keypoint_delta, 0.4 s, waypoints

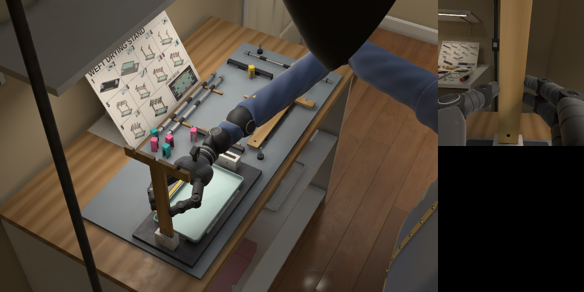R -135 1137 908, -52 3 -86, -86 1 52, 34, tips 0 -29 176, 15 28 177, -15 28 177. Base. Camera 1318, 0 71 70, 100 0 0

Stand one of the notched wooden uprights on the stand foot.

R500511499488500509513498494t500522491i500482494m500482494 B500501500
